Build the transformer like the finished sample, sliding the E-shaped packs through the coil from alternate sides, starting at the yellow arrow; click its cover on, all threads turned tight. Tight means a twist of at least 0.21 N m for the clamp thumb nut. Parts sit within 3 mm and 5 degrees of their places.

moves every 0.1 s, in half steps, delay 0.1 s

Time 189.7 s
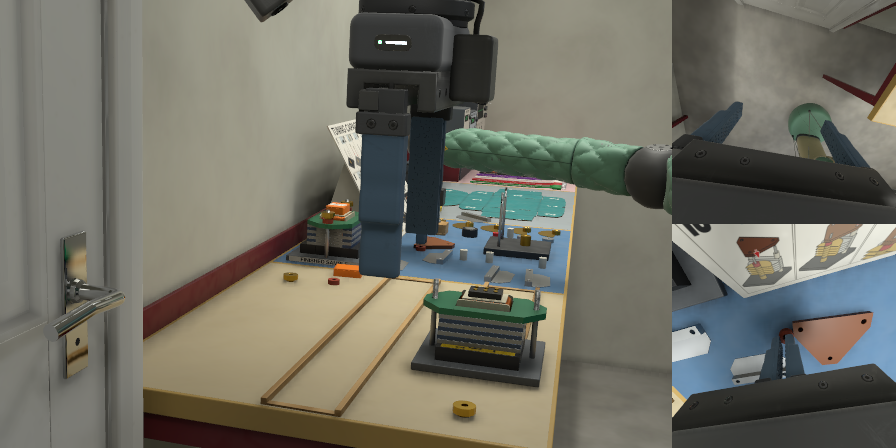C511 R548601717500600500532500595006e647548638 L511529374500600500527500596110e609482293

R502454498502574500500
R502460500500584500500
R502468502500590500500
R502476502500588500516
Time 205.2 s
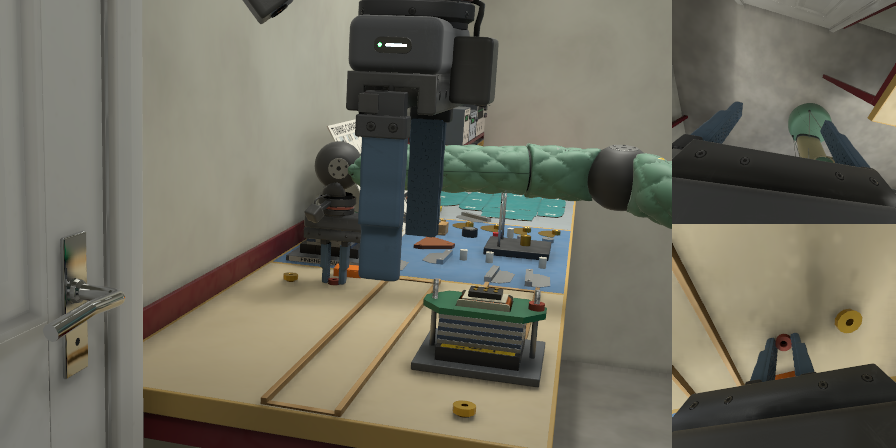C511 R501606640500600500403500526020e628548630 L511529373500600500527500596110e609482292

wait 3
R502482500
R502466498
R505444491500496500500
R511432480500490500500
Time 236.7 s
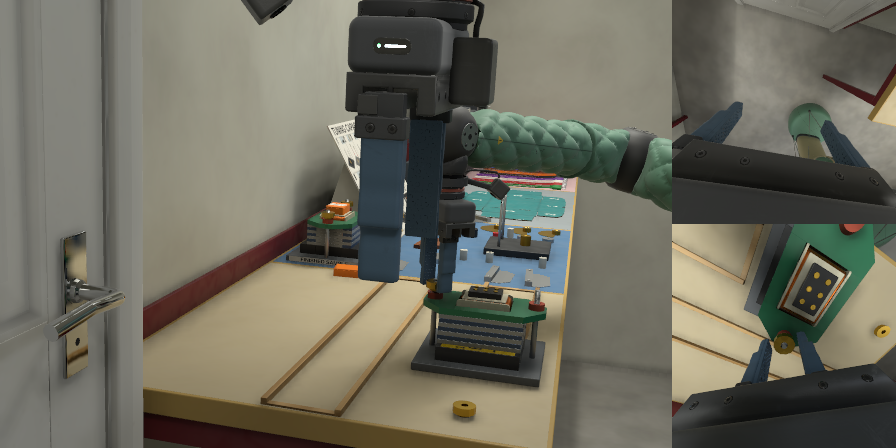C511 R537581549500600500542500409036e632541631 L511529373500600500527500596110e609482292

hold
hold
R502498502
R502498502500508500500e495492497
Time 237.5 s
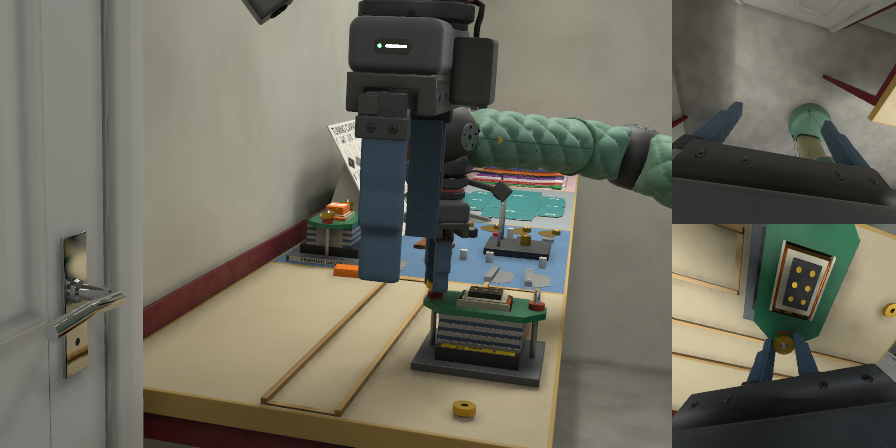C511 R537581549500600500511500401026e632539631 L511529373500600500527500596110e609482293

R502498502500610500500e497486496
R502498502500610500500
R502498502500610500500
R502498502500614500500e495486495
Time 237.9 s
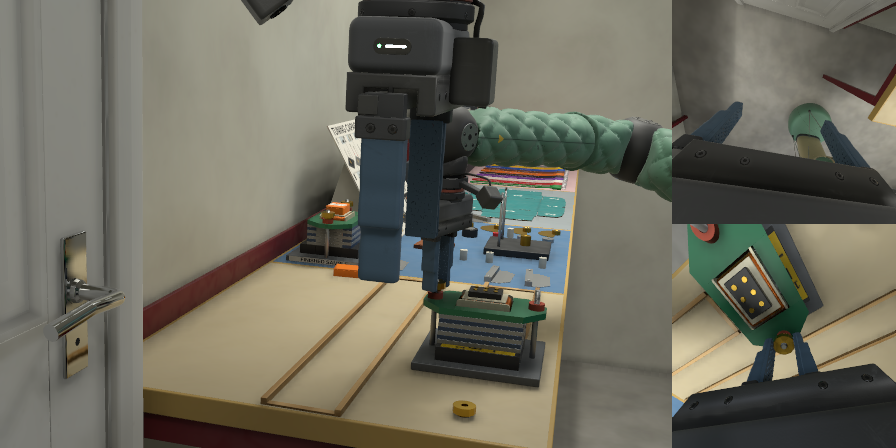C511 R537581549500600500435500424026e633536631 L511529373500600500527500596110e609482293

R502498502500612500500
R502498502500610500500
R502498502500612500500e495488495
R502496502500612500500
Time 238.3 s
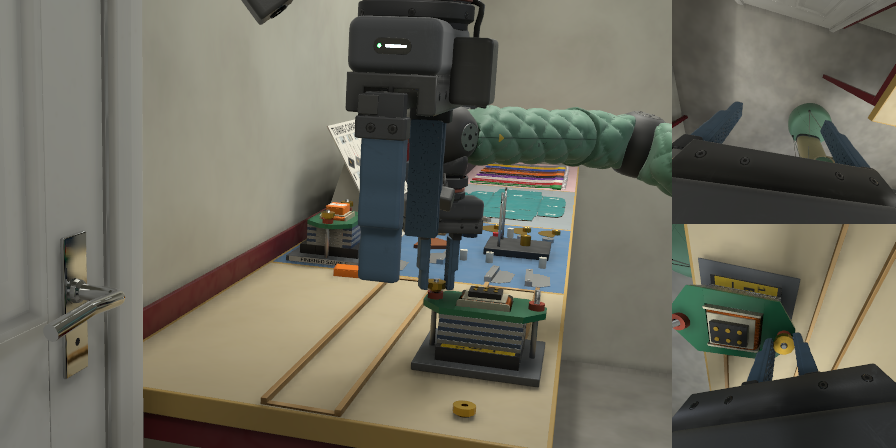C511 R537581549500600500400500496026e634534630 L511529373500600500527500596110e609482293

R502496502500612500500
R502496502500614500500e495486495
R502496502500612500500
R502496502500612500500e495484495
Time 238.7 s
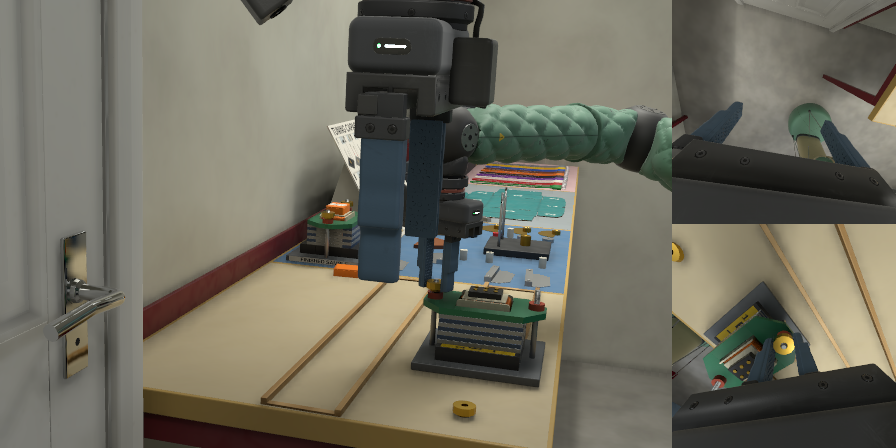C511 R537581549500600500430500571026e634530630 L511529373500600500527500596110e609482293

R502496502500612500500
R502496502500610500500e495484493
R502496502500610500500
R502496502500612500500e495484493
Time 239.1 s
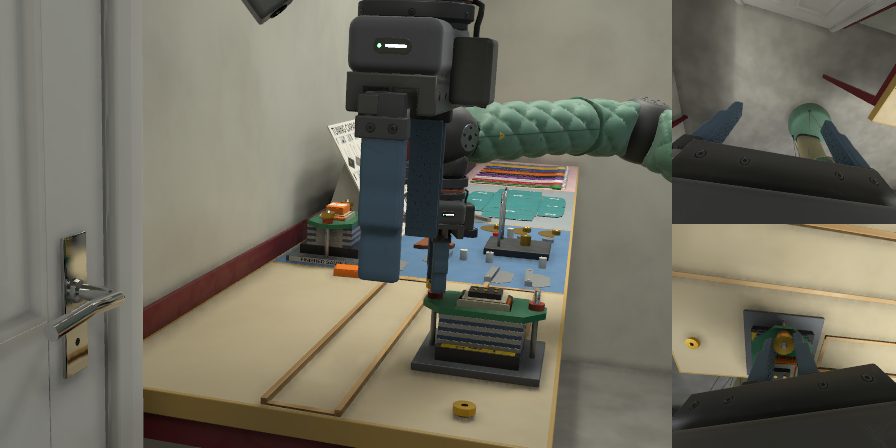C511 R537582549500600500504500600026e635527629 L511529373500600500527500596110e609482292

R502496502500610500500
R502496502500610500500e495482493
R502496502500612500500
R502496502500612500500e497480492
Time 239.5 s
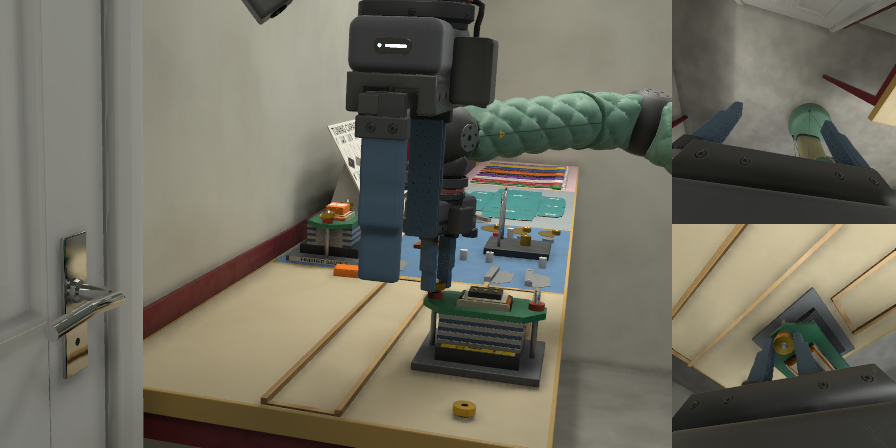C511 R537582549500600500576500565026e636523628 L511529373500600500527500596110e609482293

R502496502500612500500
R502496502500614500500
R502496502500610500500e494480491
R502496502500606500500
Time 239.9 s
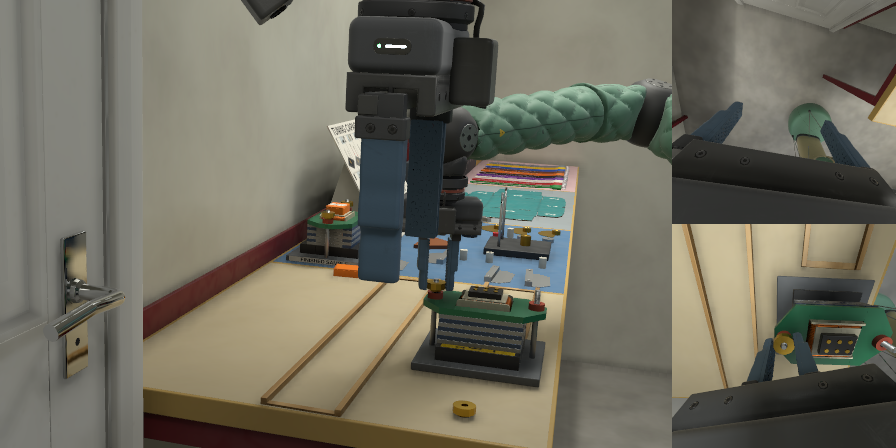C511 R537582549500600500599500489026e636519627 L511529373500600500527500596110e609482293

R502496502500566500500
R502496502500524500500
hold
hold
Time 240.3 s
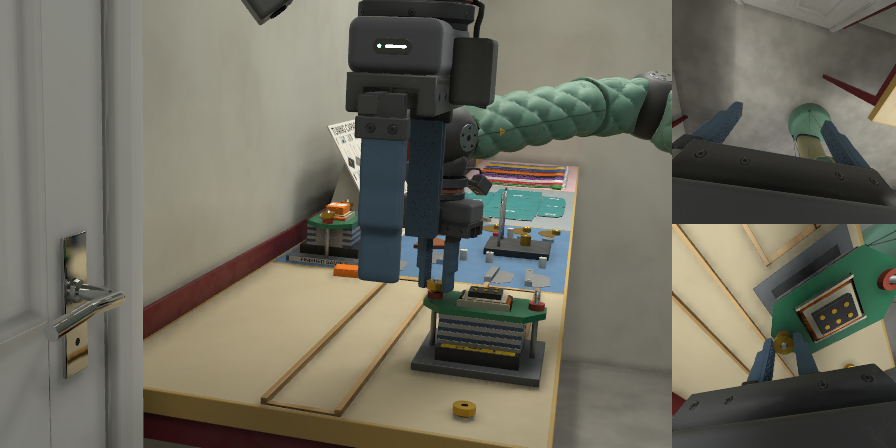C511 R537582549500600500582500442026e637516627 L511529373500600500527500596110e609482293

R502496502500498500510
hold
R502496502500500500500
hold
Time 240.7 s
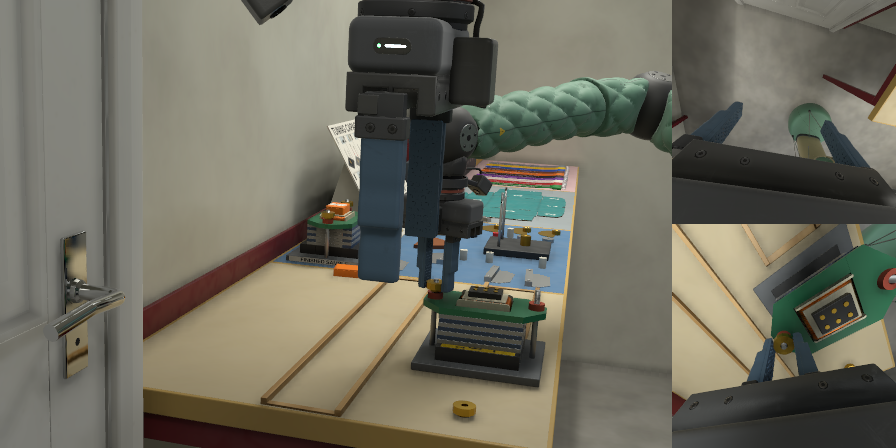C511 R537582549500600500582500443035e637516627 L511529373500600500527500596110e609482293

hold
hold
R502500502500492500500
R502500502500454500500
R502498502500414500500e490516502
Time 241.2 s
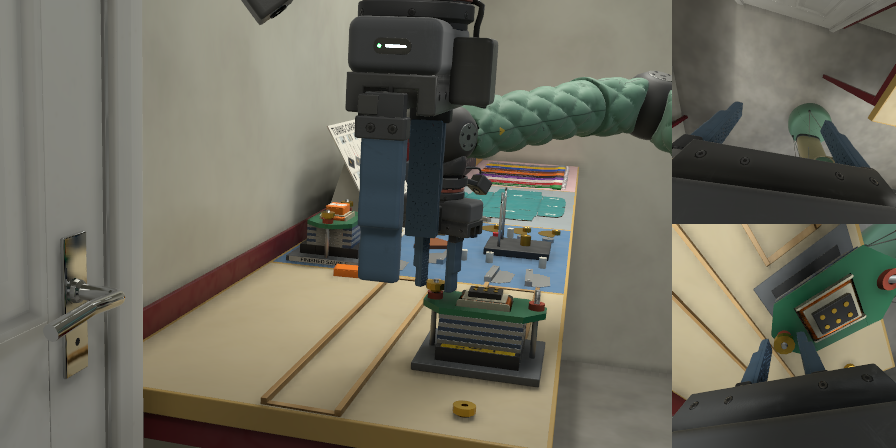C511 R537581549500600500582500443036e637517627 L511529373500600500527500596110e609482293

R502498502500392500500
R504498499500390500500e488518502
R504498499498388500500
R502498502498390500500
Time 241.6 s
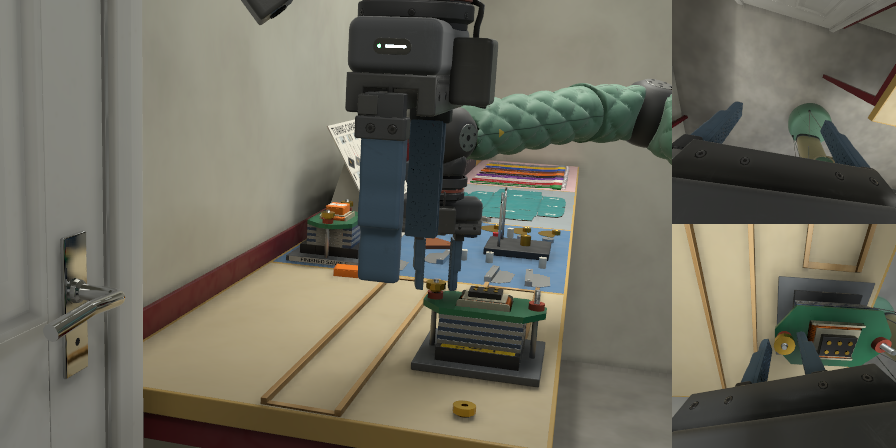C511 R537582549500600500600500502036e636520627 L511529373500600500527500596110e609482293

R502500502500388502500e488522502
R502498500500386502500
R502496500500388500500
R502498502500388500500e488520500
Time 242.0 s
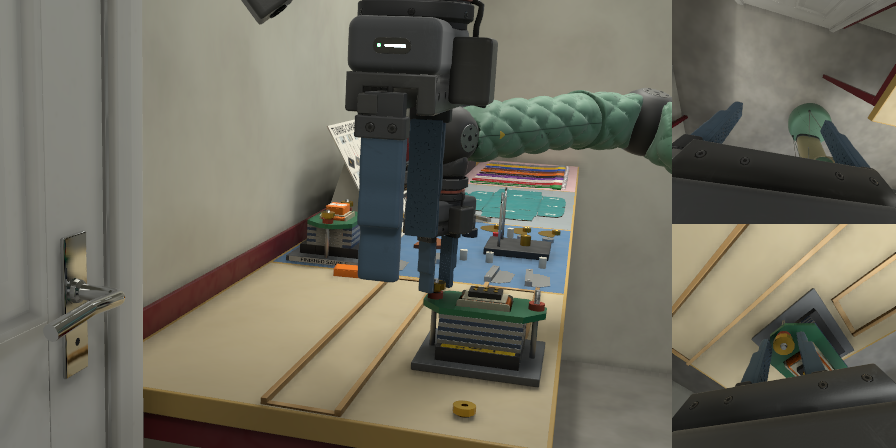C511 R537582549500600500559500581036e635524629 L511529373500600500527500596110e609482292

R502498502500390500500
R502496502500388500500e490516500
R502498502500388500500
R502500502498390500500e490520502
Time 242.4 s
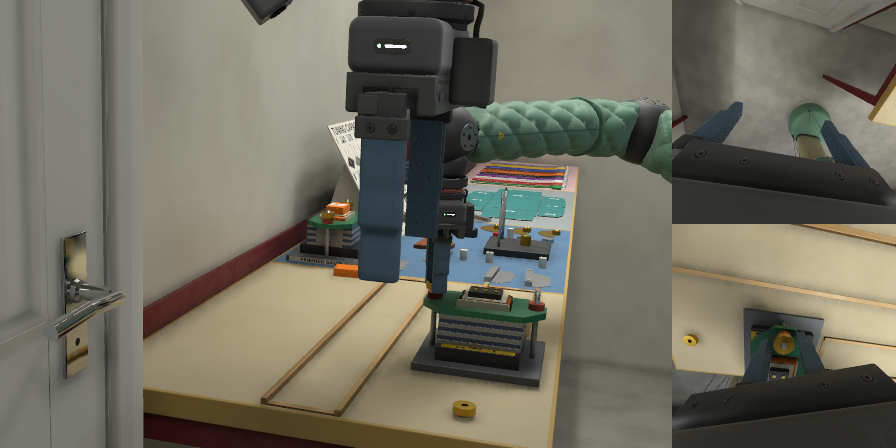C511 R537581549500600500480500598036e635528629 L511529373500600500527500596110e609482292

R502498502498390500500
R502498502500388500500e490514500
R504498499500386500500
R504496499500390500500
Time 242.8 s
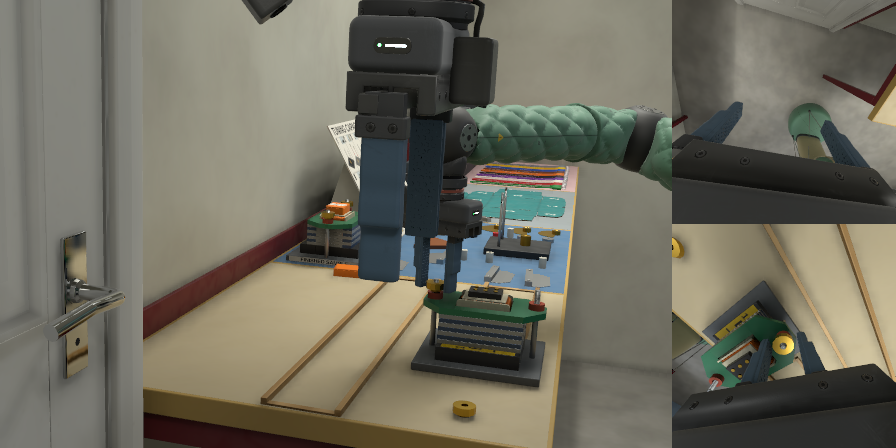C511 R537582549500600500415500552036e634531630 L511529373500600500527500596110e609482292

R502498502500388500500e490516500
R502498502500388500500
R502496502498388500500
R502498502498386500500e492514499
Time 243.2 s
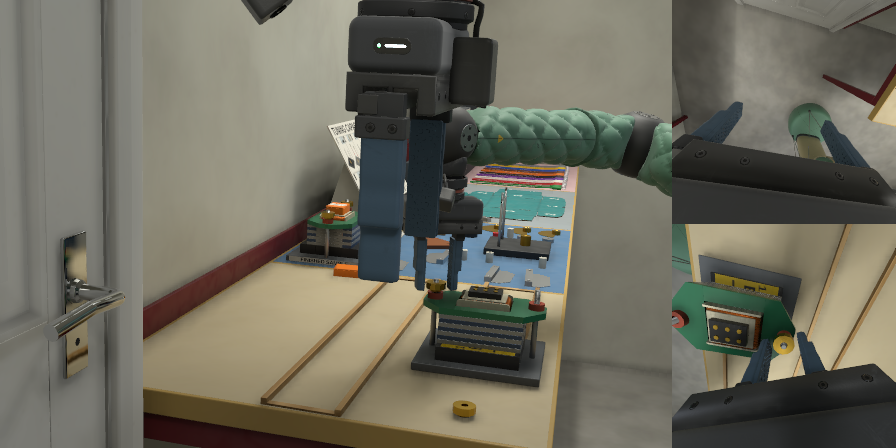C511 R537582549500600500403500474036e633534630 L511529373500600500527500596110e609482292

R502500502500388500500
R502496500500390502500
R502498500500388500500e487518498
R502498502500390500500
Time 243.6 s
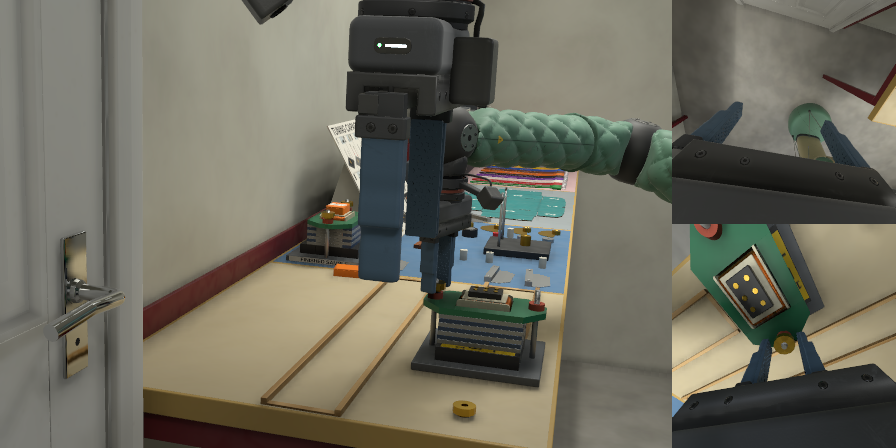C511 R537582549500600500454500411036e633537631 L511529373500600500527500596110e609482292

R502496502500390500500e489512498
R502498502500398500500
R502498500500434500500
hold
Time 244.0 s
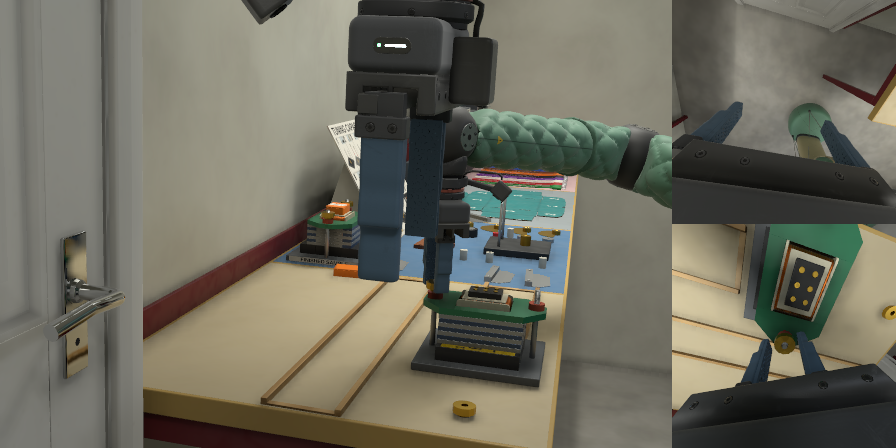C511 R537581549500600500532500405036e632540631 L511529373500600500527500596110e609482292

hold
R502498502500500500464
hold
hold
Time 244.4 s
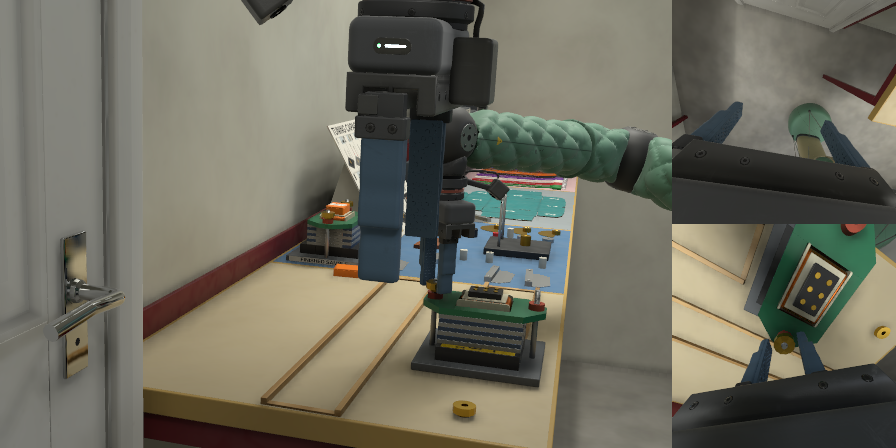C511 R537582549500600500542500409036e632541631 L511529373500600500527500596110e609482292

hold
R502498502500508502500
R502498502500546502500e495494497
R502498502500586500500
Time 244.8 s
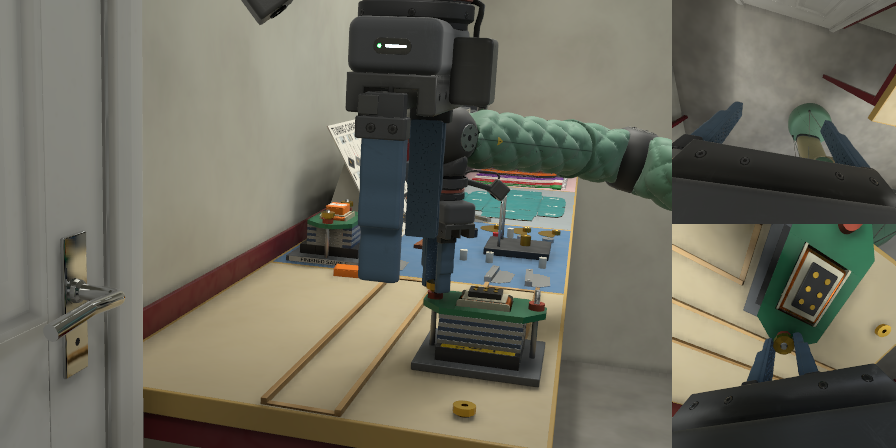C511 R537582549500600500537500407026e632541631 L511529373500600500527500596110e609482292

R502498502500608500500e497486496
R502498502500610500500
R502498502500612500500
R502498502500612500500e495492497
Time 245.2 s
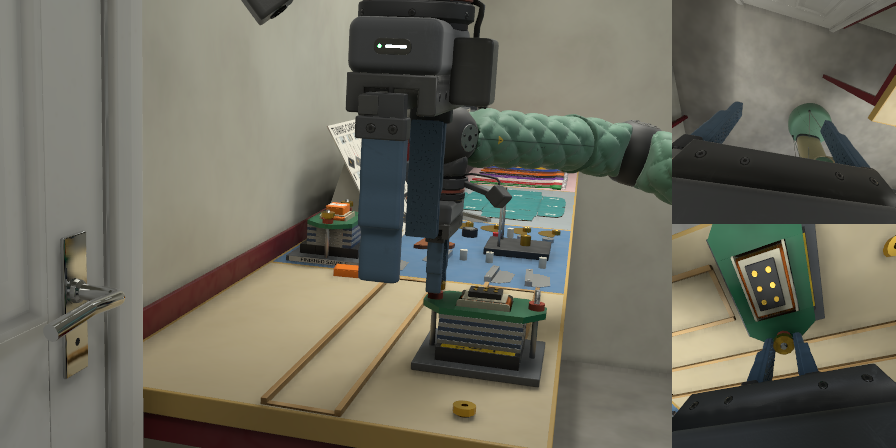C511 R537582549500600500461500408026e633538631 L511529373500600500527500596110e609482293

R502498502500612500500
R502496502500612500500e495486495
R502496502500612500500
R502496502500610500500e495486495
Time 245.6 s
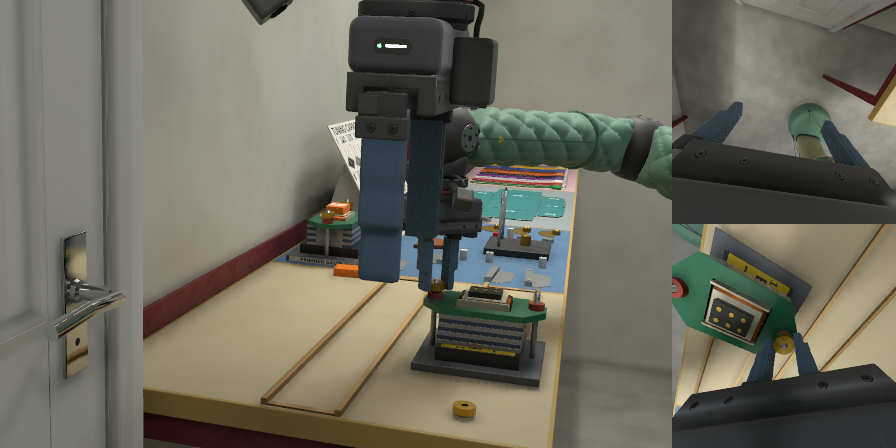C511 R537582549500600500406500466026e633535631 L511529373500600500527500596110e609482293

R502496502500612500500
R502496502500614500500e495484495
R502496502500612500500
R502496502500610500500e495486495
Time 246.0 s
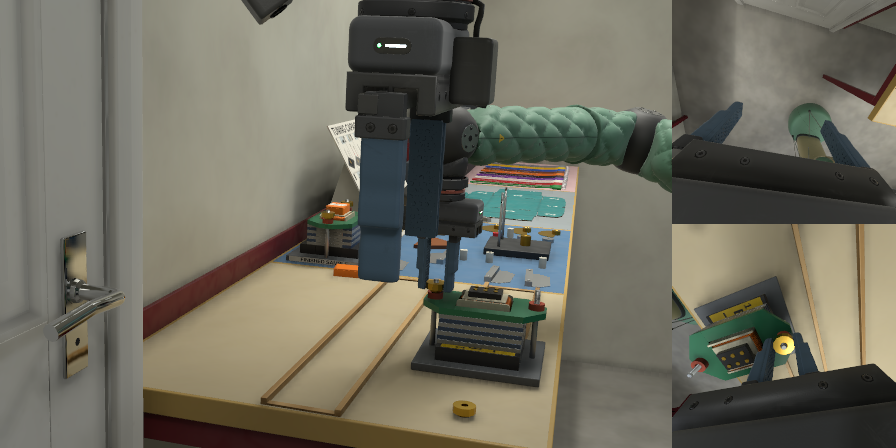C511 R537582549500600500411500546026e634532630 L511529373500600500527500596110e609482292

R502496502500612500500
R502496502500610500500e495488495
R502496502500610500500
R502496502500612500500e495482493
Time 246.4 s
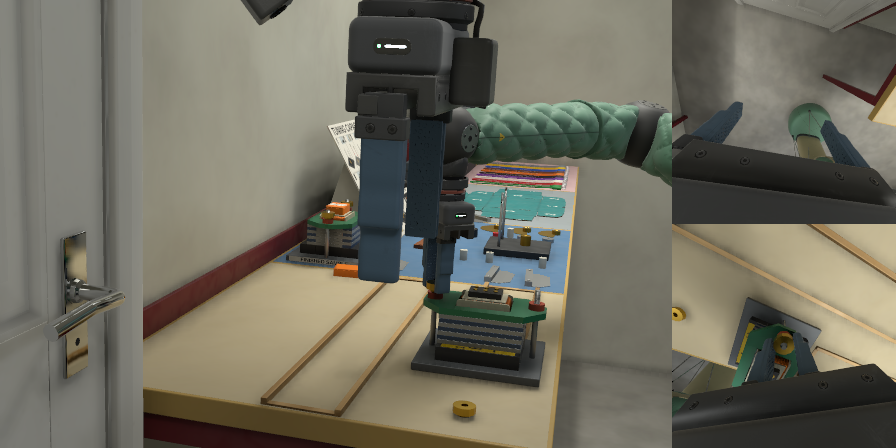C511 R537582549500600500473500596026e634529630 L511529373500600500527500596110e609482292

R502496502498612500500
R502496502500610500500e495484493
R502496502500612500500
R502496502500610500500e495482493
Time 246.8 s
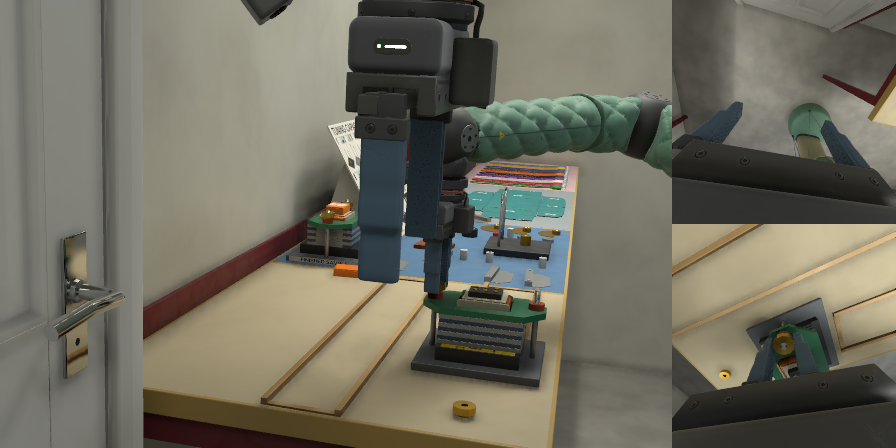C511 R537582549500600500553500585026e635525629 L511529373500600500527500596110e609482292

R502496502500610500500
R502496502500610500500e497480492
R502496502500612500500
R502496502500610500500
